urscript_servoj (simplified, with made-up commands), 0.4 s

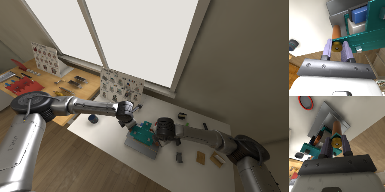R joints 62 27 -80 121 -114 99 145, 378 -53 203, 0 0 -100, -82 -57 0, 28. L joints 84 38 -104 117 78 -76 -142, 431 136 202, 0 0 -100, -68 -73 0, 28. Torso joints 458. Base. Camera 233 12 779, 59 9 -80, 16 -99 0
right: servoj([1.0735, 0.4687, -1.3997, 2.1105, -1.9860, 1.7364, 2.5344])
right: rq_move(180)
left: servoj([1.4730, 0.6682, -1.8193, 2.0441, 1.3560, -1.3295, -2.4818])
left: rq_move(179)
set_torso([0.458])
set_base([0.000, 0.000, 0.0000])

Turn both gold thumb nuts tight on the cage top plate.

right: servoj([1.0528, 0.4656, -1.3763, 2.1099, -1.9965, 1.7559, 2.6853])
right: rq_move(194)
left: servoj([1.4803, 0.6666, -1.8281, 2.0432, 1.3597, -1.3231, -2.6563])
left: rq_move(195)
set_base([0.000, 0.000, -0.0001])
